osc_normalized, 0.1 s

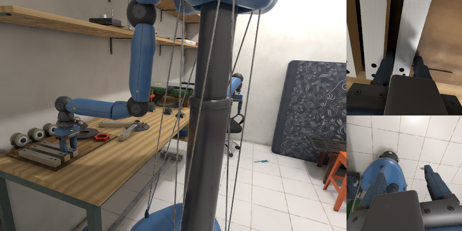R 199 -523 127, 0 0 -100, -57 -82 0, 76. L 263 495 27, 0 0 -100, 59 -81 -1, 42. Base. Camera -716 576 483, 80 -53 -29, -54 -84 5

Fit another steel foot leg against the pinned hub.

[0.000, 0.000, 0.000, 0.000, 0.000, 0.000, -0.62, 0.000, 0.000, 0.000, 0.000, 0.000, 0.000, 0.96, 0.000, 0.000, 0.000]
